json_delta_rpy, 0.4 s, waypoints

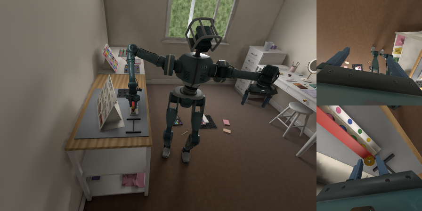R 263 -472 91, 0 0 -100, 33 94 0, 38. L 478 327 400, 0 0 -100, 0 -100 0, 110. Base. Camera 1323 -168 906, -81 -7 -59, -14 99 7

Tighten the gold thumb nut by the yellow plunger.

{"right": {"position": {"x": 0.1, "y": 0.0, "z": 0.1}, "rotation": {"roll": 0.0, "pitch": 0.0, "yaw": -6.9}, "grip": 0.00}, "left": {"position": {"x": 0.0, "y": -0.1, "z": 0.0}}, "base": {"forward": 0.1, "left": 0.0, "turn_left": 0.0}}
